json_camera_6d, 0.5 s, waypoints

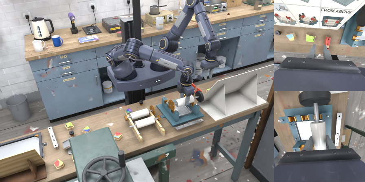R 285 59 1385, 4 82 57, 38 51 -77, 43. L 470 -95 1525, 5 82 57, -93 25 -28, 24. Base. Camera 964, -5 -82 -57
{"right": {"position": [0.285, 0.059, 1.385], "rotation": [0.922, -0.252, 0.294, 0.385, 0.513, -0.768], "gripper": 0.043}, "left": {"position": [0.470, -0.095, 1.525], "rotation": [0.375, 0.512, -0.773, -0.926, 0.250, -0.284], "gripper": 0.024}, "base": [0.000, 0.000, 0.000]}

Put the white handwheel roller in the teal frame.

{"right": {"position": [0.285, 0.070, 1.392], "rotation": [0.925, -0.253, 0.283, 0.377, 0.514, -0.771], "gripper": 0.033}, "left": {"position": [0.469, -0.094, 1.525], "rotation": [0.374, 0.512, -0.773, -0.926, 0.250, -0.283], "gripper": 0.024}, "base": [0.000, 0.000, 0.000]}
